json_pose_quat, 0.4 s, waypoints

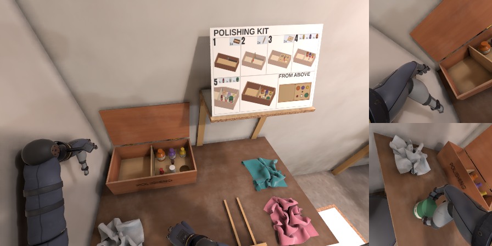R 226 -11 71, -6 -5 -100, 76 64 -7, 45, tips 15 16 124, 24 76 125, 7 77 125, -10 40 59, -21 40 54. L 529 306 278, 0 0 -100, -100 0 0, 96, tips 15 12 123, 21 -106 124, 4 -106 125, -13 -107 122, -28 -104 102. Base. Head -10 44. Camera 131 -14 809, 71 -12 -70, -17 -99 0
{"right": {"position": [0.226, -0.011, 0.071], "rotation": [0.015, -0.422, -0.906, 0.033], "gripper": 0.045, "thumb": [0.015, 0.016, 0.124], "index": [0.024, 0.076, 0.125], "middle": [0.007, 0.077, 0.125], "ring": [-0.010, 0.040, 0.059], "little": [-0.021, 0.040, 0.054]}, "left": {"position": [0.529, 0.306, 0.278], "rotation": [0.000, 0.707, -0.707, 0.000], "gripper": 0.096, "thumb": [0.015, 0.012, 0.123], "index": [0.021, -0.106, 0.124], "middle": [0.004, -0.106, 0.125], "ring": [-0.013, -0.107, 0.122], "little": [-0.028, -0.104, 0.102]}, "base": [0.000, 0.000, 0.000], "head": [-0.166, 0.770]}

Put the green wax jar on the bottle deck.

{"right": {"position": [0.243, -0.016, 0.110], "rotation": [0.016, -0.434, -0.900, 0.032], "gripper": 0.031, "thumb": [0.017, 0.043, 0.118], "index": [0.023, 0.063, 0.123], "middle": [0.006, 0.064, 0.122], "ring": [-0.011, 0.042, 0.056], "little": [-0.021, 0.041, 0.051]}, "left": {"position": [0.528, 0.306, 0.278]}}
